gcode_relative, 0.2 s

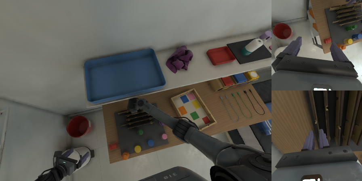R 417 -56 75, 7 -1 -100, -100 6 -7, 20. L 212 334 281, 38 -32 -87, -48 -87 12, 94. Base. Head -17 69. Camera 213 -17 1035, 35 -11 -93, -29 -96 0

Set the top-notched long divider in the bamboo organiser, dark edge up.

T1 G91 G1 X-1.4 Y-0.3 Z-18.7 A0.3 B2.2 C0.0 S19.7
